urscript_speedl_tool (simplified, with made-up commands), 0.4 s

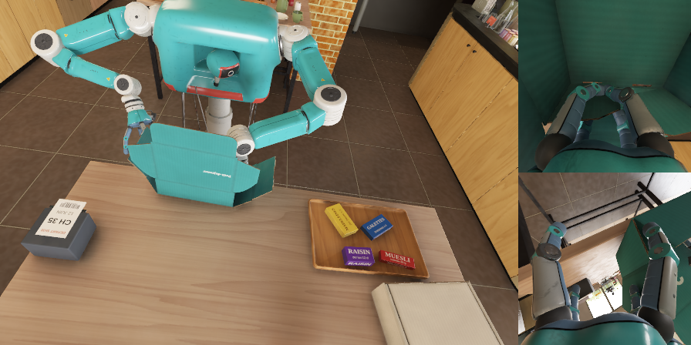R -307 725 716, 35 68 -64, 38 -73 -57, 126, tips 0 -71 123, 70 0 123, 0 71 123, -71 0 123. L 12 749 584, -2 100 0, -67 -1 74, 1, tips 0 6 124, 6 0 122, 0 -9 122, -8 0 123. Base. Camera 1636, 10 75 66, 99 -13 0

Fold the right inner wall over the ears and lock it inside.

right: speedl(in_tool([0.000, 0.000, 0.000, 0.00, 0.00, 0.00]), a=5)
right: rq_move(0)
right: set_thumb([0.000, 0.000, 0.000])
right: set_index([0.000, 0.000, 0.000])
right: set_middle([0.000, 0.000, 0.000])
right: set_ring([0.000, 0.000, 0.000])
left: speedl(in_tool([0.003, 0.000, -0.008, 0.00, 0.00, 0.00]), a=5)
left: rq_move(255)
left: set_thumb([0.000, 0.000, 0.000])
left: set_index([0.000, 0.000, 0.000])
left: set_middle([0.000, 0.000, 0.000])
left: set_ring([0.000, 0.000, 0.000])
set_base([0.000, 0.000, 0.000])
